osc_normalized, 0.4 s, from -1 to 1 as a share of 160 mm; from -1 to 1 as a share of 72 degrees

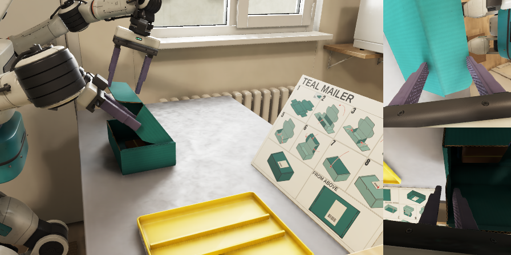R 444 -145 153, 73 -4 -68, 10 99 5, 24. L 442 10 214, -34 1 -94, -94 2 34, 78. Base. Camera 317 -999 500, 30 87 -39, 95 -32 0

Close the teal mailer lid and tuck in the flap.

[-0.231, -0.010, 0.163, -0.047, 0.062, 0.001, 0.63, 0.000, 0.000, 0.000, 0.000, 0.000, 0.000, -0.22, 0.000, 0.000, 0.000]
